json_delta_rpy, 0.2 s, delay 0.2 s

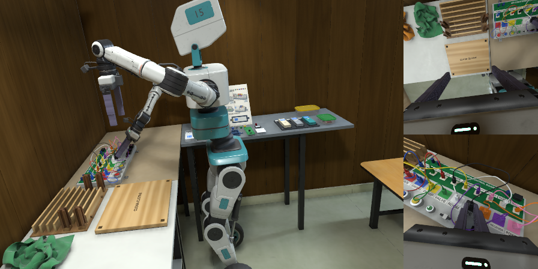R 583 -95 844, 67 23 -70, 33 -94 0, 17. L 409 379 1189, 0 0 -100, 0 -100 0, 128. Base. Camera 100 1493 1481, -1 -94 -34, -99 5 -10

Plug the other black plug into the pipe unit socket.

{"right": {"position": {"x": -0.6, "y": -0.3, "z": 1.3}, "grip": 0.21}}
